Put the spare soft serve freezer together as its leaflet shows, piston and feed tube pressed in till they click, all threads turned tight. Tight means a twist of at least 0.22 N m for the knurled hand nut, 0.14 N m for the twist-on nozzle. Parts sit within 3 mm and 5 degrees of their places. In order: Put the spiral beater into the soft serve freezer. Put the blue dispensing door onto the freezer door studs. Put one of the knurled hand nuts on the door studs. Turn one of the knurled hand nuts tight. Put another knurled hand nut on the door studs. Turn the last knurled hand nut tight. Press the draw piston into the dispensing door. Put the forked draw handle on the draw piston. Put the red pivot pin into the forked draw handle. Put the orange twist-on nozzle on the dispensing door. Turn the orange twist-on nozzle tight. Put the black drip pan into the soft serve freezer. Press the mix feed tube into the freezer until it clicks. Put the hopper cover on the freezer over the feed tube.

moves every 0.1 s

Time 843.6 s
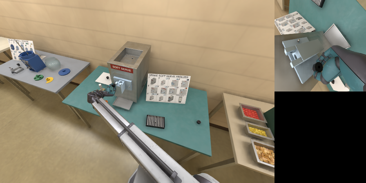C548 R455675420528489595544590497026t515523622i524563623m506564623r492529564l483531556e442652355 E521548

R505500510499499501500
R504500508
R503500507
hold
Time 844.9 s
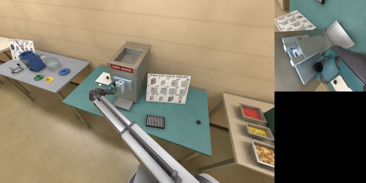C549 R449675426529488595544590498026t515523622i524564623m506564623r492529564l483531556e435652361 E521548

R501499503501500502500t502521494i498489498m500487495
R501499503502500504500t502522493m500486494
R501499503502500504500t501522493i498488497
R501499503502500505500
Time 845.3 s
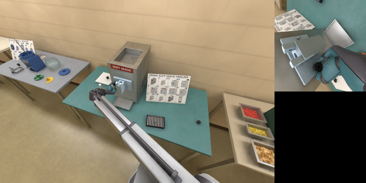C549 R448675426529487595541591500025t516523622i524564623m507564623r492529564l483531556e436652361 E521548

R501498503503500507500
R501498503504499510500
R501499503507499518500
R500499503511500528500
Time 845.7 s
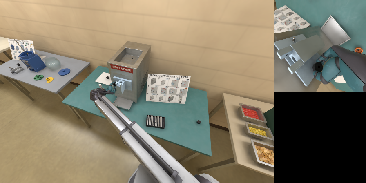C549 R448675426531487594526597505025t515523622i524563623m507564623r492529564l483531556e439651360 E521548

R500499503514500537500
R499499502516500543500
R499499502517499546500
R499499502517499546500
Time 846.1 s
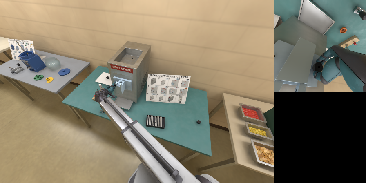C549 R448675426540487591469591527026t515523622i524563623m507563623r492529564l483531556e449650355 E521548

R499499502517499547500
R499499502517499547500i498490498m498487495
R499498502516499545500
R500498501515499542500
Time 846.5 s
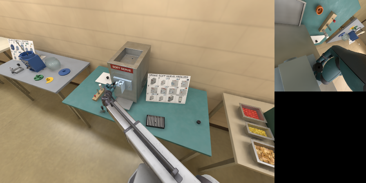C549 R447675427546494588422545544025t515522622i524562623m506562622r492529564l483531556e459656351 E521548

R500497501516500543500
R501497501516500543500
R502497501517500544500
R503498501517500545500
